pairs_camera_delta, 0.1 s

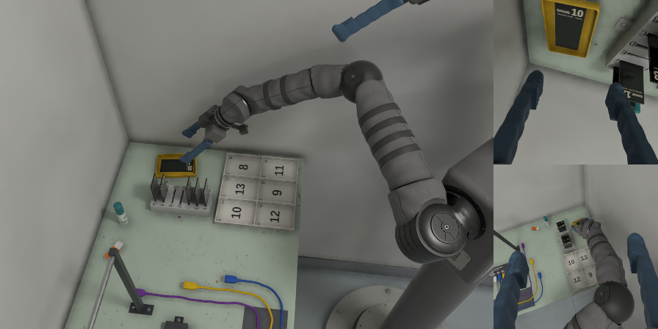R 191 -288 876, -69 20 69, 33 -77 55, 124. L -178 -56 1422, -65 42 63, 0 83 -55, 80. Camera 1246, 0 -60 -80

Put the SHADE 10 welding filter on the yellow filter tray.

done
